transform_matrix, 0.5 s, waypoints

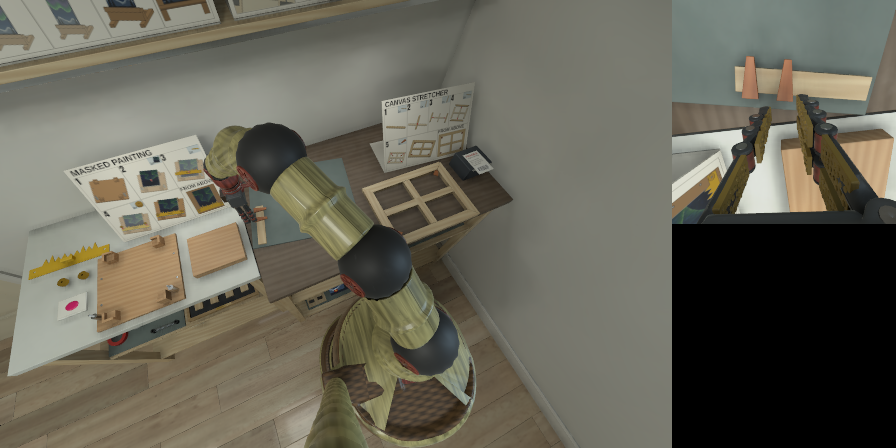R 594 400 63, -2 -2 -100, -99 -11 2, 30. Base. Camera 44 185 911, 46 -11 -88, -22 -98 1
matrix: 0.113 -0.993 -0.016 0.594 -0.994 -0.113 -0.016 0.400 0.014 0.018 -1.000 0.063; gripper: 0.030
base: 0.000 0.000 0.000

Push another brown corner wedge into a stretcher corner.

matrix: 0.110 -0.994 -0.012 0.593 -0.994 -0.109 -0.010 0.399 0.008 0.013 -1.000 0.063
base: 0.000 0.001 0.000
